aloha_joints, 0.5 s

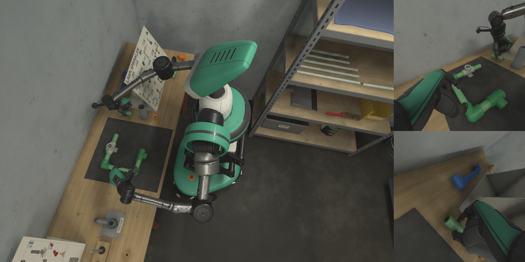R joints 82 0 -91 47 67 -105 123, 539 -35 26, -28 15 -95, 16 -97 -20, 10, tips 15 28 124, 15 62 125, 7 44 66, -9 40 59, -21 39 53. L joints -14 50 24 112 90 -64 -7, 421 323 99, -5 -51 -86, -96 25 -9, 24, tips 15 -20 124, 15 -74 126, 6 -44 74, -10 -41 66, -21 -39 59. Torso joints 243. Base. Camera 79 607 1305, 2 -43 -90, -98 -17 7
[-0.236, 0.874, 0.418, 1.962, 1.576, -1.126, -0.122, 0.25, 0.015, -0.020, 0.124, 0.015, -0.074, 0.126, 0.006, -0.044, 0.074, -0.010, -0.041, 0.066, -0.021, -0.039, 0.059, 1.438, -0.005, -1.591, 0.828, 1.173, -1.830, 2.146, 0.11, 0.015, 0.028, 0.124, 0.015, 0.062, 0.125, 0.007, 0.044, 0.066, -0.009, 0.040, 0.059, -0.021, 0.039, 0.053, 0.243, 0.000, 0.000, 0.000]

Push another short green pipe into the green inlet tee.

[0.041, 0.919, 0.088, 1.949, 1.441, -1.030, 0.073, 0.25, 0.015, -0.020, 0.124, 0.015, -0.074, 0.126, 0.006, -0.044, 0.074, -0.010, -0.041, 0.066, -0.021, -0.039, 0.059, 1.542, -0.067, -1.673, 1.027, 1.150, -1.895, 2.056, 0.00, 0.016, 0.039, 0.121, 0.017, 0.052, 0.121, 0.007, 0.045, 0.063, -0.010, 0.042, 0.057, -0.021, 0.040, 0.052, 0.242, 0.000, 0.000, 0.000]
